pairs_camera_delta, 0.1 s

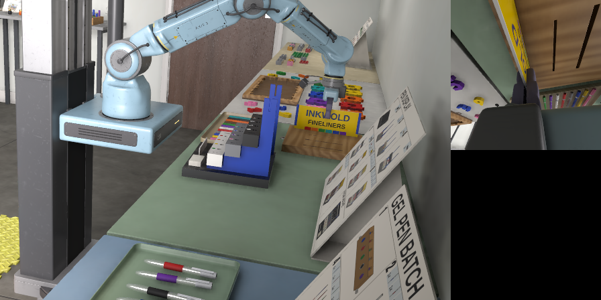R 321 -111 1745, -10 96 27, -20 25 -95, 2. Base. Camera 494, 9 -94 -31

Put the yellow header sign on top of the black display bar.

position x=+2 y=-18 z=-6 grip=-1 | base forward=+0 left=+0 turn_left=+0.0
